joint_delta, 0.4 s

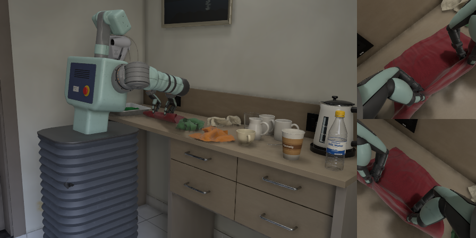R joints 85 14 -65 62 93 -92 99, 546 94 885, -41 23 -88, 90 -4 -43, 2, tips 12 27 105, 14 42 105, 5 42 107. L joints 73 60 -67 86 106 -79 67, 555 217 878, -42 -19 -89, -91 4 42, 0, tips 12 -31 105, 18 -42 106, 2 -40 106. Torso joints 226. Base. Camera -797 -1386 1259, 68 70 -20, 72 -70 2

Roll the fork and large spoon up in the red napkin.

R527422542283598457379498t502520493i502489496m499493496 L535427480350618395460500t502481493i498515493m502506497 B500500500
